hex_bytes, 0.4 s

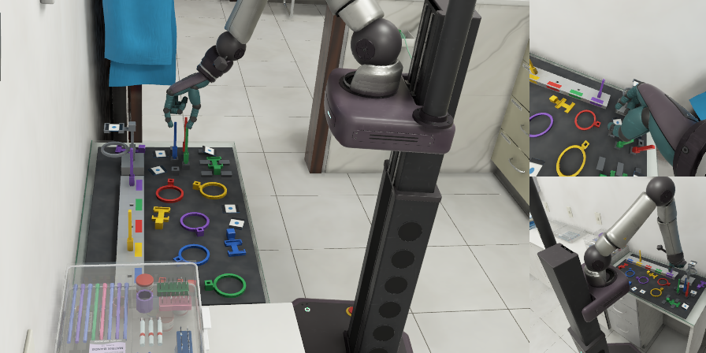R -142 829 1529, -2 95 -31, -100 -4 -7, 18, tips 15 24 124, 15 70 125, 6 43 74, -10 40 66, -22 39 60. Base. Camera 1812, 5 54 84, 100 -9 0

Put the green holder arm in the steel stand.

5997467DB8008077DCD12800800800800800800800800800800800800800800800800800800
